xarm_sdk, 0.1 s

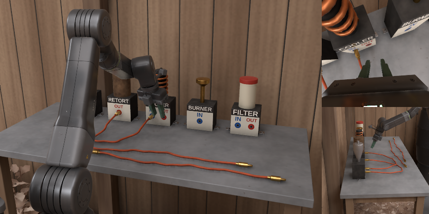R 645 265 82, 38 7 -92, 18 -98 0, 30. Base. Camera -311 -729 589, 66 68 -33, 71 -70 -1
arm.set_servo_cartesian([644.6, 265.1, 82.4, -179.9, -22.5, 10.2])
arm.set_gripper_position(234)
base.move(0.0, 0.0, 0.0)

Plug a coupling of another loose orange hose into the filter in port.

arm.set_servo_cartesian([643.8, 209.8, 82.6, -180.0, -22.3, 1.0])
